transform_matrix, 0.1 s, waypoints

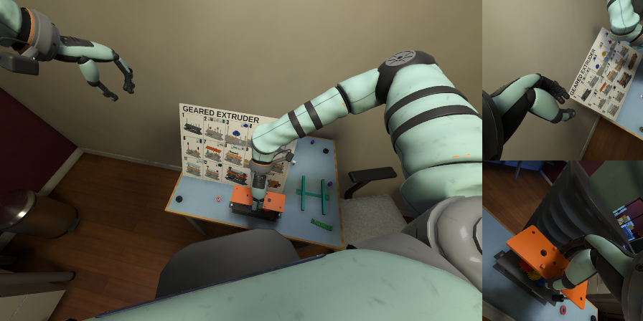R 272 -118 137, 0 0 -100, -91 42 0, 52, tips 13 4 105, 20 69 105, 5 69 105. L 465 160 437, 1 0 -100, -66 75 -1, 20, tips 13 -23 105, 20 -56 105, 5 -56 105. Base. Head -13 54. Camera 98 -15 679, 51 -13 -85, -22 -98 2
right matrix: -0.421 -0.907 0.000 0.272 -0.907 0.421 -0.001 -0.118 0.001 0.000 -1.000 0.137; gripper: 0.052; thumb: 0.013 0.004 0.105; index: 0.020 0.069 0.105; middle: 0.005 0.069 0.105
left matrix: -0.751 -0.660 0.007 0.465 -0.660 0.751 -0.003 0.160 -0.003 -0.006 -1.000 0.437; gripper: 0.020; thumb: 0.013 -0.023 0.105; index: 0.020 -0.056 0.105; middle: 0.005 -0.056 0.105
base: 0.000 0.000 0.000
head: -0.221 0.950

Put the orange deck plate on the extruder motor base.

right matrix: -0.418 -0.908 -0.002 0.271 -0.908 0.418 0.006 -0.118 -0.004 0.004 -1.000 0.132; gripper: 0.037; thumb: 0.014 0.031 0.102; index: 0.019 0.055 0.104; middle: 0.005 0.055 0.101
left matrix: -0.750 -0.661 0.009 0.465 -0.661 0.751 0.000 0.160 -0.007 -0.006 -1.000 0.437; gripper: 0.021; index: 0.020 -0.055 0.106; middle: 0.005 -0.055 0.105
head: -0.222 0.948
